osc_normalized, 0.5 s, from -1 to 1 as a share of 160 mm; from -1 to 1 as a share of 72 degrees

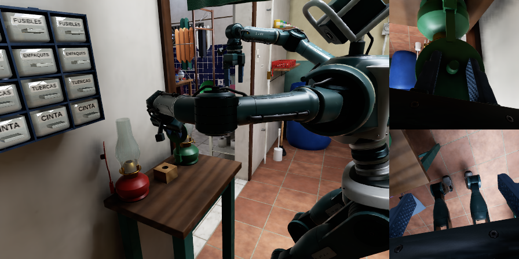R 477 -65 317, 0 0 -100, 0 -100 0, 110. L 558 264 158, 32 -60 -73, 94 27 18, 35. Base. Camera -46 884 459, 60 -74 -32, -79 -61 -5

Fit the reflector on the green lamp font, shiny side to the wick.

[0.000, 0.000, 0.000, 0.000, 0.000, 0.000, -1.00, -0.073, 0.104, 0.137, 0.000, 0.000, 0.000, 0.37, 0.000, 0.000, 0.000]
